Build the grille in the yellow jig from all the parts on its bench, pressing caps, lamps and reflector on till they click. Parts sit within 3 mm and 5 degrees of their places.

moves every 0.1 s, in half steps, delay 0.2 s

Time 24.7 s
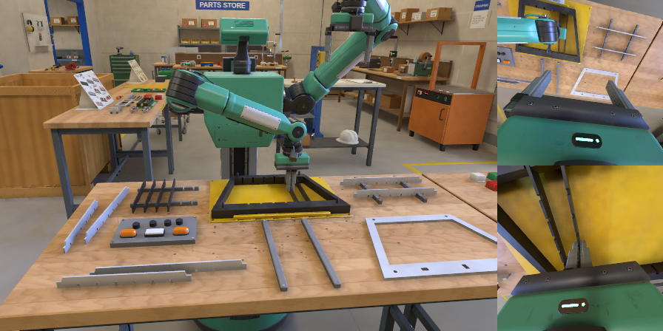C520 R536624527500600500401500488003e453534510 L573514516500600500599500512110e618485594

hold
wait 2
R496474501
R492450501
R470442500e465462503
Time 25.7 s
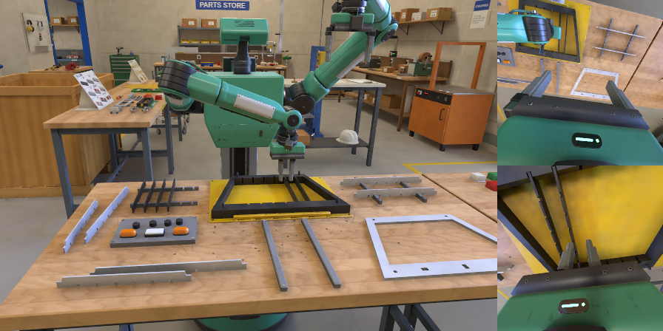C520 R530613526500600500401500488024e444526511 L573514516500600500599500512110e618485594

R389500496e396490505
R391500496e395494511
R391498496e392498517
R390498494e389502524
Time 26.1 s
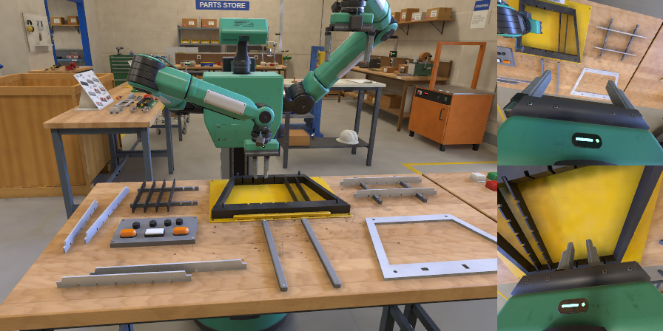C520 R507612525501600500401501488024e422523511 L573514516500600500599500512110e618485594

R390498494e390508531
R389500496e387508538
R391498496e390510547
R391498496e393516555
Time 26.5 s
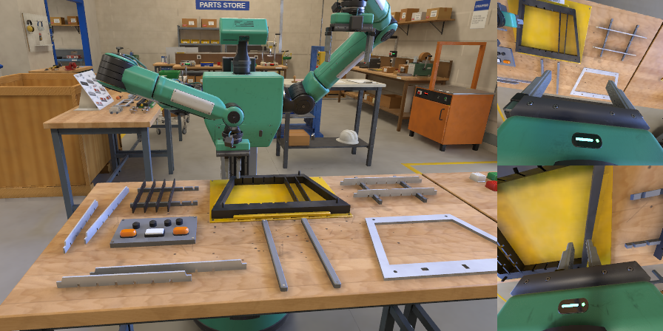C520 R483612524501600500401501488024e397524516 L573515516500600500599500512110e619485594

R392498494e390518565
R392498494e397522572
R391500496e402528579
R397502497e407534582
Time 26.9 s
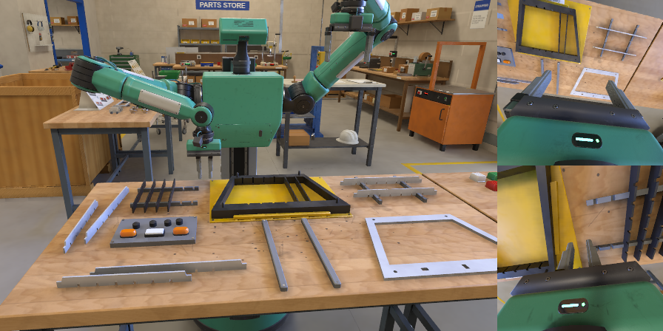C520 R457611523501600500401501488024e366528533 L573514516500600500599500512110e619485594

R408504497e422536578
R438516497
R468528497
R490520499
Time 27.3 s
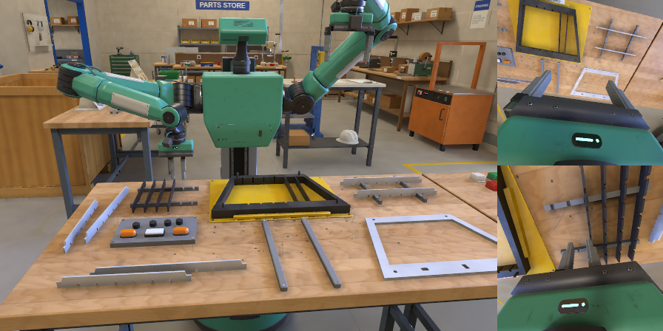C520 R438612522501600500401501488024e351534547 L573514516500600500599500512110e619485594

R498506500
hold
R501498504
R501500504
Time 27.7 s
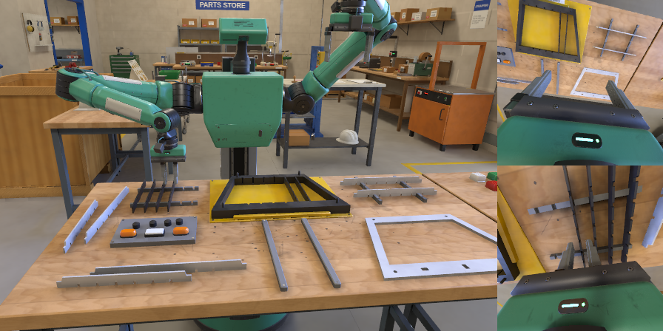C520 R433616522500600500401501488024e348537550 L573515516500600500599500512110e618485594

R502510502
R502522502
R502528502
R502526502
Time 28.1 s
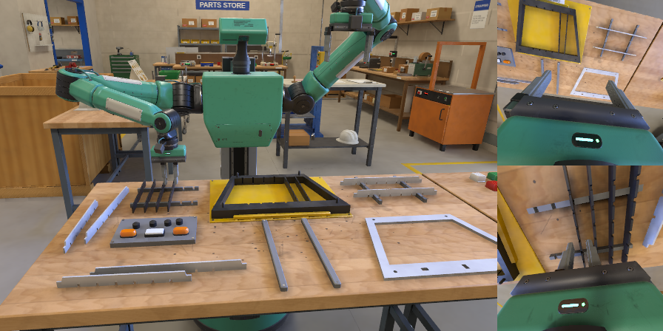C520 R433618522500600500401500488024e349538549 L573514516500600500599500512110e619485594

R500524502e501522492
R500520502e501526494
R500512502
hold
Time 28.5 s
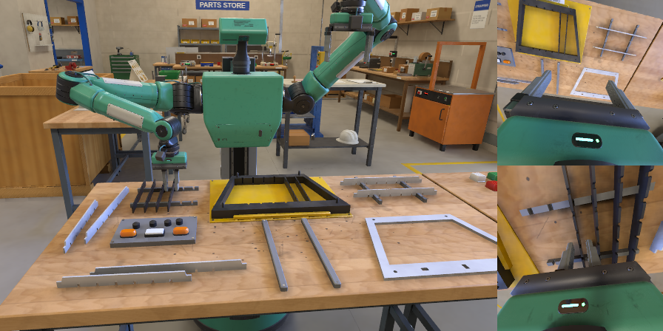C520 R434624522500600500401500488024e349540547 L573514516500600500599500512110e619485594

hold
R500498502500500500476
hold
hold
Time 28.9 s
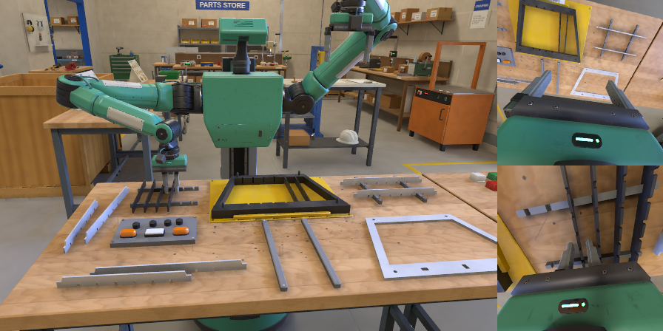C520 R433625522500600500401500488016e349542547 L573514516500600500599500512110e618485594

hold
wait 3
R502498502
R504498501
hold
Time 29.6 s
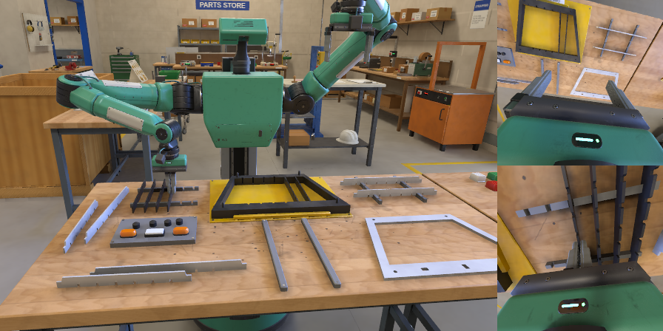C520 R433625522500600500401500488003e349542547 L573514516500600500599500512110e618485594

hold
hold
R500476502
R502452502
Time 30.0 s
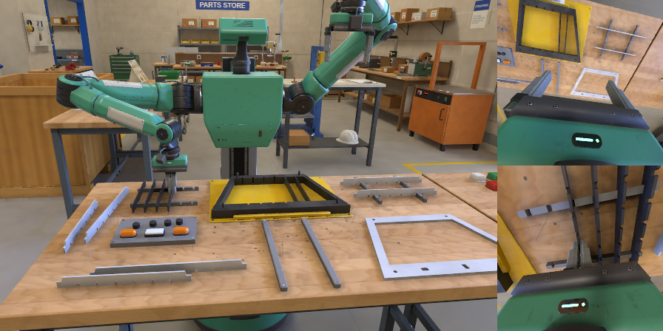C520 R434625522500600500401500488003e349542547 L573514516500600500599500512110e618485594

R512432504
R528426504
R558444504e545456456
R586470504498500500500e573454428
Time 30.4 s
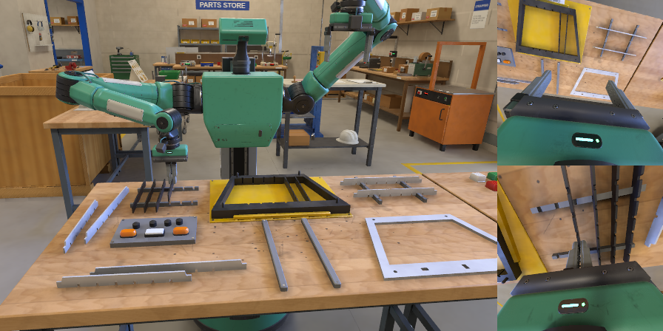C520 R437612522500600500401500488003e350538547 L572514516500600500599500512110e618485594

R600488504e589464418
R604496507e599472419
R604500507e606478424
R602498507498500498500e604482434
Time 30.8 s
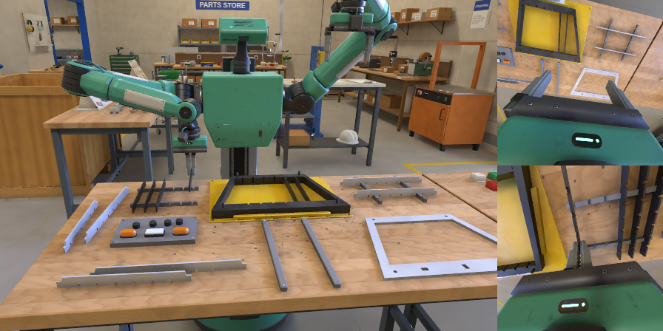C520 R454608522500600499401500488003e363530535 L573515516500600500599500512110e618485594

R602498507e607486443
R604498507498500500500
R602498507498500500500
R602498507
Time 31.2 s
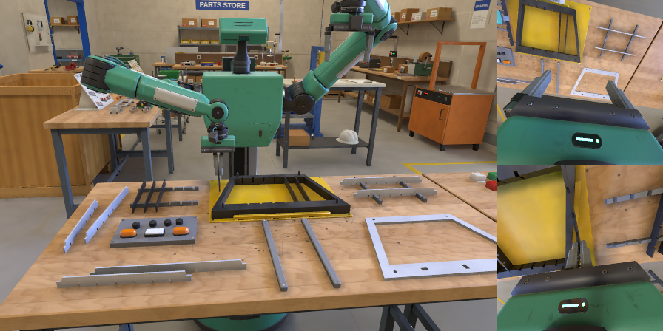C520 R477608523500600499401500488003e387525520 L573514516500600500599500512110e619485594

R602500507498500498500e605498473
R602498507e606496481
R602498507496500497500e603500487
R600500506e600504492
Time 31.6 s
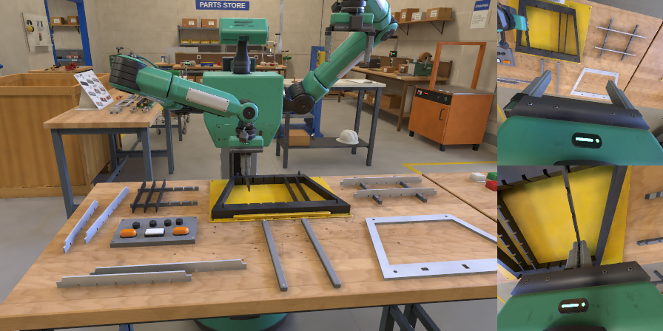C520 R503608524500600498401499489003e417524511 L573515516500600500599500512110e619485594

R592504505
R578510505
R550522503
R522530501
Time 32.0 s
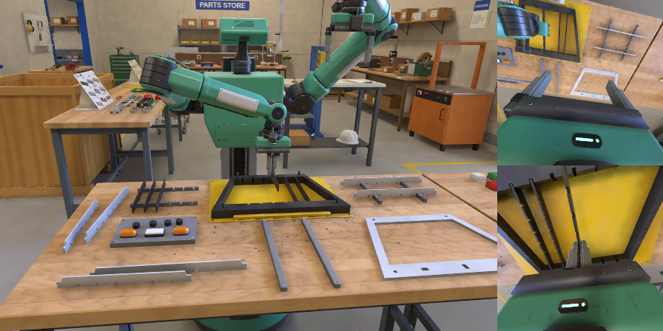C520 R522609525500600496401500489003e434525510 L573515516500600500599500512110e618485594

R504522501
R498506502
hold
hold
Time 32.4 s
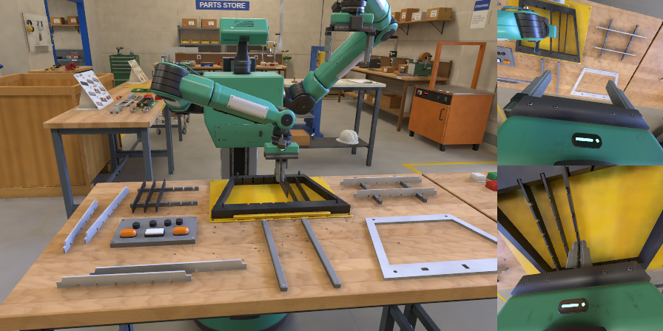C520 R527614525501600496401500489003e441529510 L573514516500600500599500512110e618485594

hold
hold
R496498501
hold
hold
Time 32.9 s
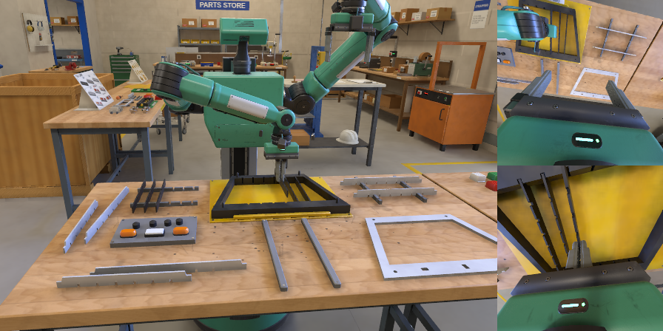C520 R527614525501600496401500489003e441529510 L573514516500600500599500512110e618485594

hold
R497506504498498500500
R495514503
R495516503
R497512504
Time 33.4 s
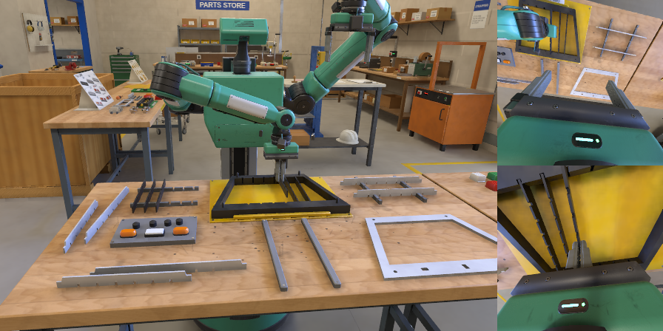C520 R527615525501600496401500488003e441529510 L573514516500600500599500512110e618485594

R499506506
R497504506502500502500
R497506504504500501500
R498510502506500501500
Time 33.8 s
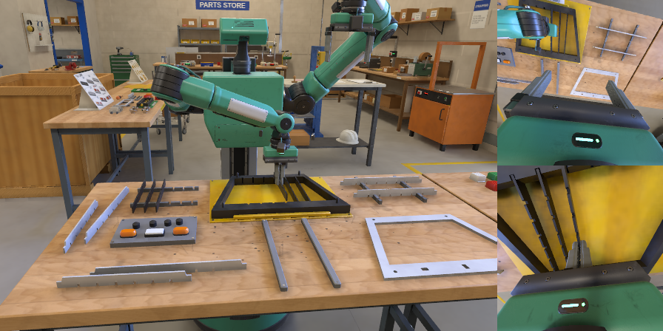C520 R527618526500600496401500488003e442531509 L573514516500600500599500512110e618485594

R498516502506500501500
R498520502
R498518502
R498514502
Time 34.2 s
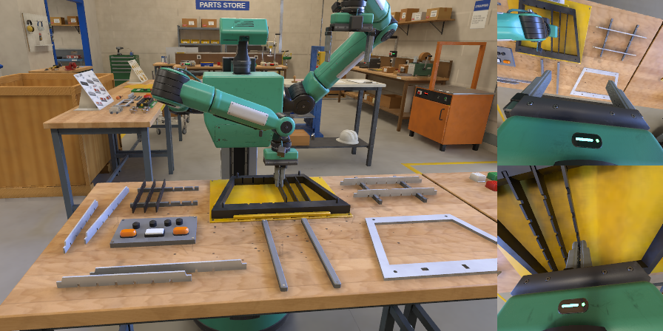C520 R526621526499600500401499488003e442534508 L573515516500600500599500512110e618485594

hold
hold
hold
R500498502498500500521
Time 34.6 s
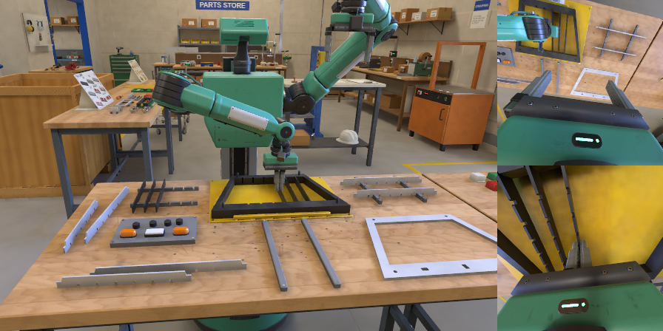C520 R526624526499600500401499488003e443535508 L573514516500600500599500512110e618485594

hold
hold
hold
hold
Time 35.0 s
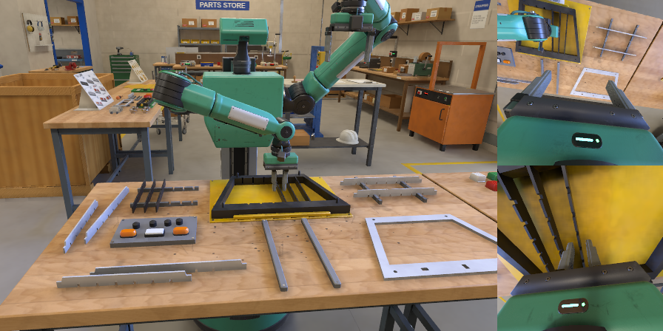C520 R527624526499600499401499488024e443535508 L573514516500600500599500512110e618485594

hold
R496474501
R490452501
R470444500e463466505
R444448498e439468503
R415466498e417474504
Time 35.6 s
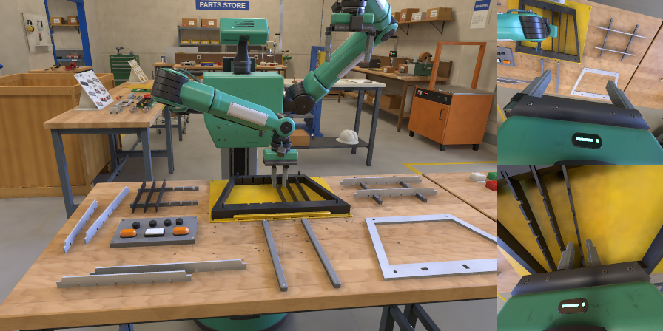C520 R525617526500600499401499488024e439530509 L573515516500600500599500512110e618485594

R398490495e400490504
R390498494502500500500e392498509
R392498494e393498515
R391500496e390498522
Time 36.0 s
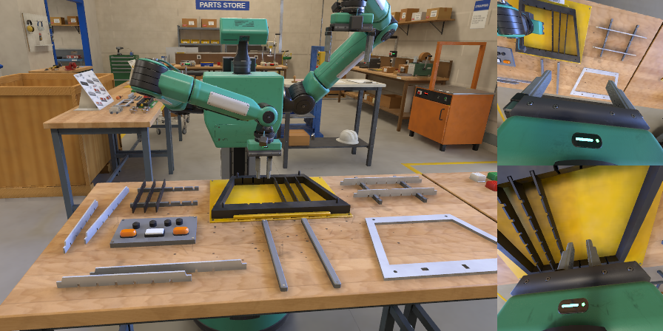C520 R506612525500600499401500488024e418526510 L573514516500600500599500512110e618485594

R393500497
R391498496
R390498494
R392500494e389510553
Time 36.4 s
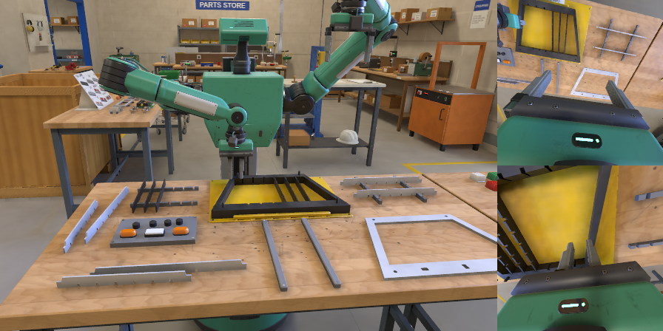C520 R486612524500600500401500488024e399526515 L573515516500600500599500512110e619485594

R391500496e392512561
R393498497e395520568
R392498494e396522578
R392498494e403528585
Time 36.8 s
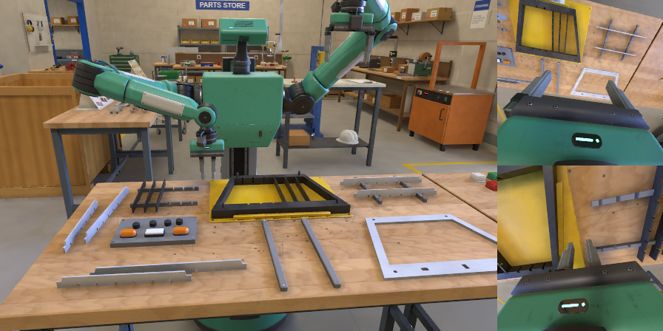C520 R459612523500600500401500488024e368530531 L573514516500600500599500512110e619485594

R393498497e410534590
R398502495e418538591
R412506495e438534580
R440516497
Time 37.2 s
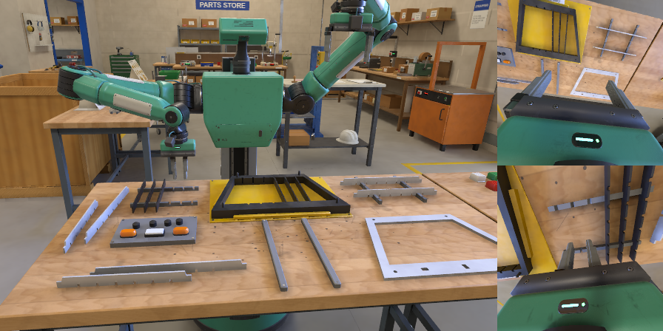C520 R439612522501600500401501488024e352536546 L573514516500600500599500512110e619485594

R470526500
R490520499
hold
R502498502
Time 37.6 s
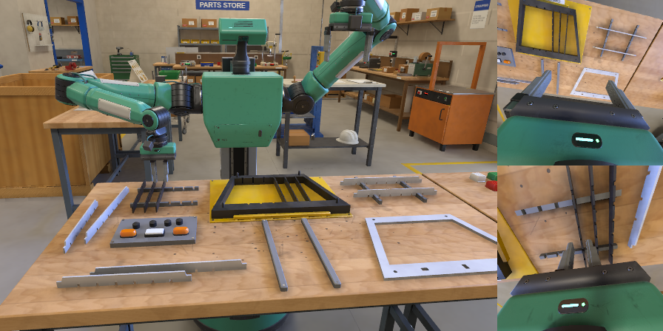C520 R425616521500600500401500488024e342542558 L572514516500600500599500512110e618485594

hold
hold
hold
R502498500
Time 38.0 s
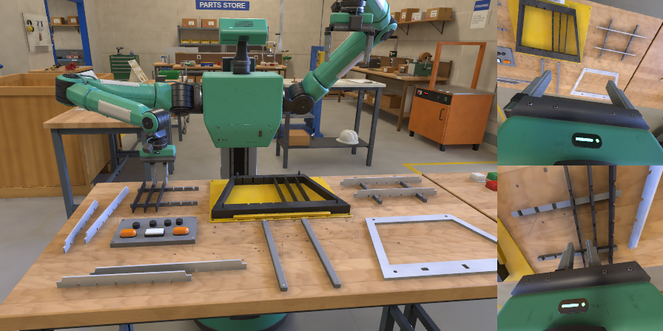C520 R424616521500600500401500488024e342543558 L573514516500600500599500512110e618485594

R504498501
hold
hold
hold
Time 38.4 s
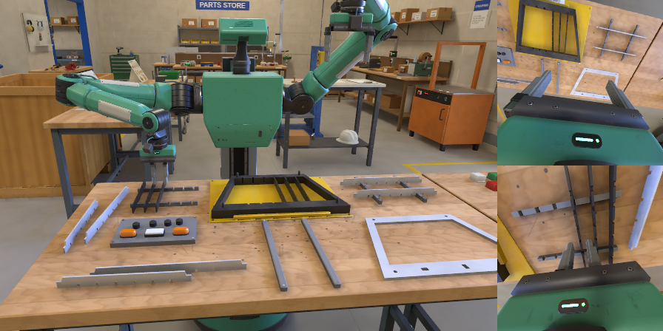C520 R425616521500600500401500488024e342542558 L573514516500600500599500512110e618485594

R500518502
R500536502
R500540502500502498500
R500534502
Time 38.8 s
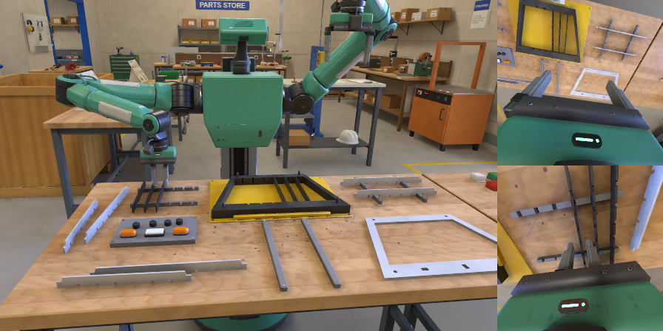C520 R425619521500600500401500488024e343543558 L573514516500600500599500512110e618485594

R500518502500500500500
hold
R502498502
R502498502500500500476
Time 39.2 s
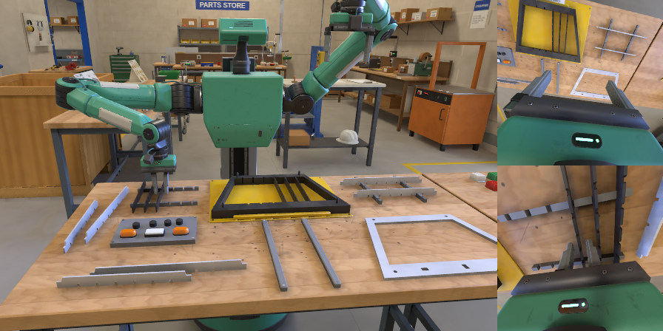C520 R425625521500600500401500488024e343545556 L573514516500600500599500512110e618485594

hold
hold
hold
hold
hold
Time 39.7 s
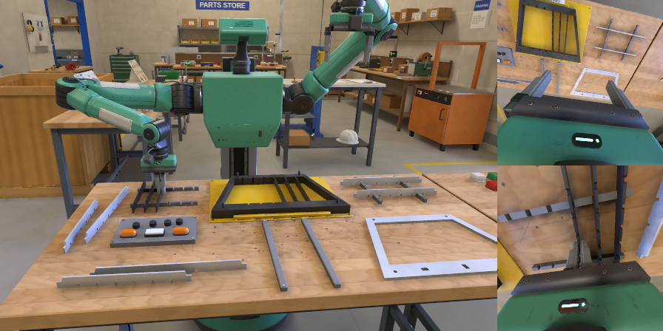C520 R425625521500600500401500488003e343545556 L573514516500600500599500512110e618485594

R500476502
R502452502e497484508
R512434504e504470501
R528426504
R556444504498500500500
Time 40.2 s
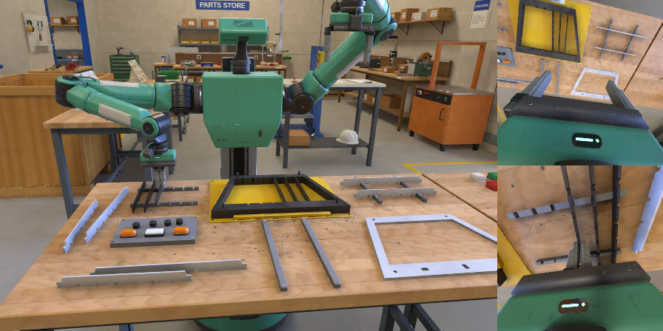C520 R425619521501600500401501488003e343544557 L572514516500600500599500512110e618485594

R584468504
R598488504e578456410
R604496505e590458408
R604500507498500500500e593466414
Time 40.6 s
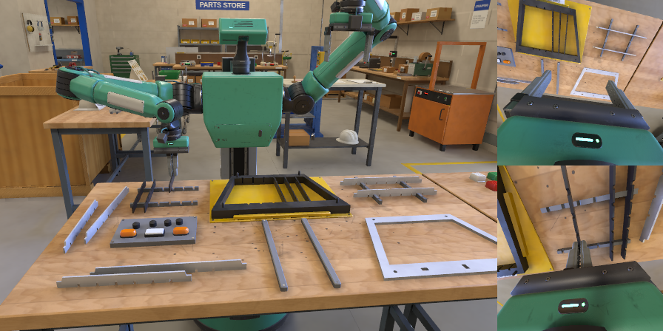C520 R442608521500600499401500488003e355533543 L573514516500600500599500512110e618485594

R604500509e598472421
R604498509e603482428
R604498507498500498500e606486437
R602498505e607486447
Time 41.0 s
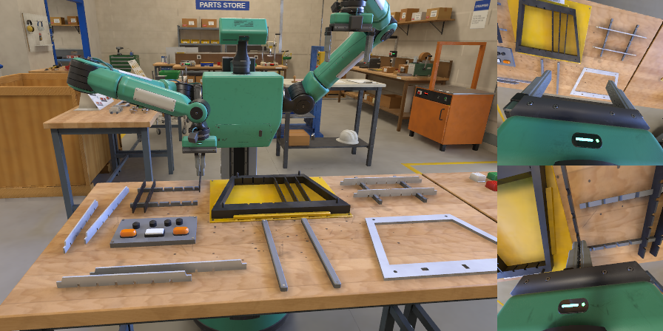C520 R462608522500600499401500488003e371527529 L573514516500600500599500512110e618485594

R602498505e608488455
R602500507498500500500
R602498507
R600498506498498498500
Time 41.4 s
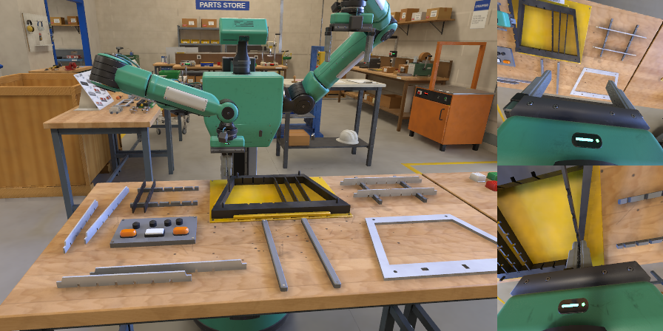C520 R485608523500600498401500489003e395524517 L573515516500600500599500512110e618485594

R600500506e602504480
R592504507498500498500e597502488
R580510505
R550522503
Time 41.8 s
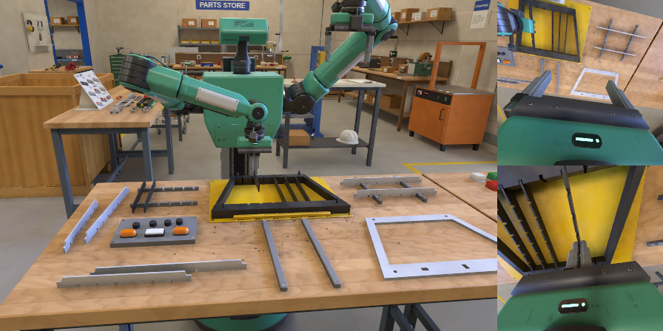C520 R507609524500600497401500488003e418524511 L573514516500600500599500512110e619485594

R522530501498500500500
R504522503
R498506502
hold
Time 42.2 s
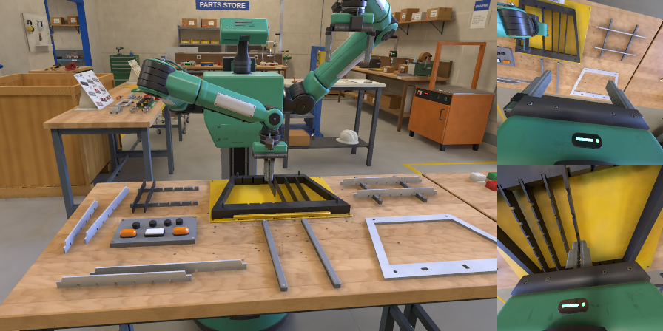C520 R517614524500600496401500488003e432526509 L573515516500600500599500512110e619485594

hold
hold
hold
R496498501
R494498501
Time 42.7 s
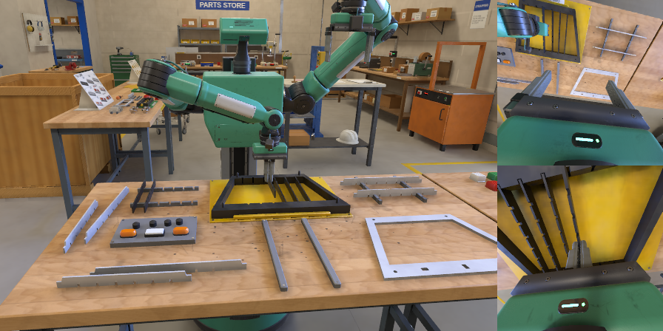C520 R517614524500600496401500488003e432527509 L573514516500600500599500512110e619485594

hold
hold
hold
R498508502
R498514502
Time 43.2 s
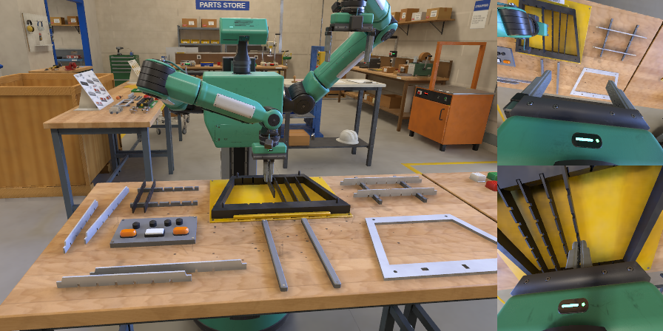C520 R517614524500600496401500488003e432527509 L573514516500600500599500512110e619485594

R498514502
R499510504
R499506506500500498500
R497504506
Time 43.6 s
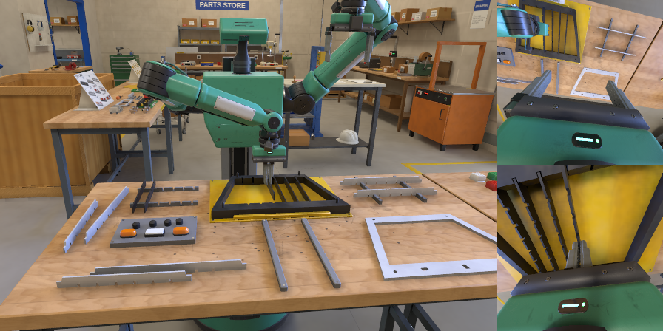C520 R517617524500600496401500488003e433529509 L573515516500600500599500512110e619485594

R497506504504500501500
R498510502508500501500
R498516502
R498520502
